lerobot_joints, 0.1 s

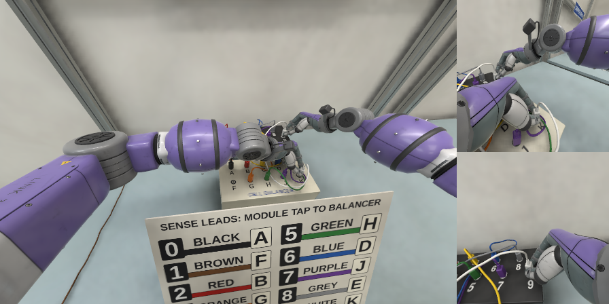R joints 81 53 -67 77 -92 34 -145, 639 -228 121, 10 64 -76, 99 -15 1, 1, tips 16 35 124, 16 56 126, 7 45 63, -10 43 56. L joints 92 13 -89 94 55 -38 75, 440 -217 129, -31 -57 -76, -88 48 0, 0, tips 16 -37 124, 16 -58 126, 7 -45 62, -10 -43 56. Torso joints 469. Base. Head 0 46. Camera 147 1 509, 70 0 -72, 0 -100 0
{"right_j1.pos": 81.4, "right_j2.pos": 53.1, "right_j3.pos": -66.6, "right_j4.pos": 77.2, "right_j5.pos": -91.6, "right_j6.pos": 33.7, "right_j7.pos": -144.8, "right_grip.pos": 1, "right_thumb_x.pos": 16.0, "right_thumb_y.pos": 34.6, "right_thumb_z.pos": 123.9, "right_index_x.pos": 16.0, "right_index_y.pos": 56.0, "right_index_z.pos": 125.6, "right_middle_x.pos": 6.5, "right_middle_y.pos": 44.7, "right_middle_z.pos": 63.2, "right_ring_x.pos": -10.0, "right_ring_y.pos": 42.8, "right_ring_z.pos": 56.4, "left_j1.pos": 92.1, "left_j2.pos": 12.9, "left_j3.pos": -88.8, "left_j4.pos": 94.2, "left_j5.pos": 55.1, "left_j6.pos": -37.7, "left_j7.pos": 74.8, "left_grip.pos": 0, "left_thumb_x.pos": 15.5, "left_thumb_y.pos": -36.8, "left_thumb_z.pos": 124.0, "left_index_x.pos": 16.4, "left_index_y.pos": -58.1, "left_index_z.pos": 125.5, "left_middle_x.pos": 6.8, "left_middle_y.pos": -45.1, "left_middle_z.pos": 62.3, "left_ring_x.pos": -9.9, "left_ring_y.pos": -43.4, "left_ring_z.pos": 55.7, "t1.pos": 469.2, "forward.pos": 0.0, "left.pos": 0.0, "turn_left.pos": 0.0, "pan.pos": 0.0, "tilt.pos": 45.8}

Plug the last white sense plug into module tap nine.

{"right_j1.pos": 80.9, "right_j2.pos": 53.0, "right_j3.pos": -66.7, "right_j4.pos": 77.0, "right_j5.pos": -91.5, "right_j6.pos": 33.6, "right_j7.pos": -145.2, "right_grip.pos": 1, "right_thumb_x.pos": 18.4, "right_thumb_y.pos": 62.1, "right_thumb_z.pos": 112.0, "right_index_x.pos": 21.9, "right_index_y.pos": 28.2, "right_index_z.pos": 111.6, "right_middle_x.pos": 6.5, "right_middle_y.pos": 44.7, "right_middle_z.pos": 63.3, "right_ring_x.pos": -9.9, "right_ring_y.pos": 42.4, "right_ring_z.pos": 55.8, "left_j1.pos": 91.8, "left_j2.pos": 13.0, "left_j3.pos": -89.1, "left_j4.pos": 93.9, "left_j5.pos": 55.2, "left_j6.pos": -37.4, "left_j7.pos": 74.3, "left_grip.pos": 0, "left_thumb_x.pos": 18.7, "left_thumb_y.pos": -64.7, "left_thumb_z.pos": 111.1, "left_index_x.pos": 21.2, "left_index_y.pos": -30.1, "left_index_z.pos": 111.6, "left_middle_x.pos": 6.7, "left_middle_y.pos": -45.1, "left_middle_z.pos": 62.7, "left_ring_x.pos": -9.8, "left_ring_y.pos": -43.3, "left_ring_z.pos": 55.8, "t1.pos": 468.6, "forward.pos": 0.0, "left.pos": 0.0, "turn_left.pos": 0.0, "pan.pos": 0.1, "tilt.pos": 45.8}
